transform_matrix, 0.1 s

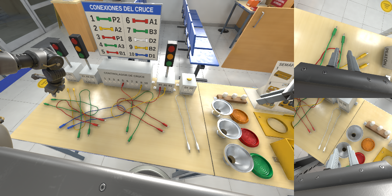R 441 -374 297, 30 30 -91, 71 -71 0, 26. L 495 674 76, -4 54 -84, 100 6 -1, 25. Base. Camera 124 13 616, 62 10 -78, 16 -99 0
right matrix: 0.639 0.709 0.299 0.441 0.644 -0.705 0.297 -0.374 0.421 0.003 -0.907 0.297; gripper: 0.026
left matrix: -0.049 0.998 -0.039 0.495 0.841 0.062 0.537 0.674 0.539 -0.007 -0.842 0.076; gripper: 0.025
base: 0.000 0.000 0.000

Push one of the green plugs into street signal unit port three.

right matrix: 0.639 0.709 0.298 0.442 0.644 -0.705 0.297 -0.374 0.421 0.002 -0.907 0.297
left matrix: -0.073 0.996 -0.055 0.493 0.834 0.091 0.544 0.685 0.547 -0.006 -0.837 0.057
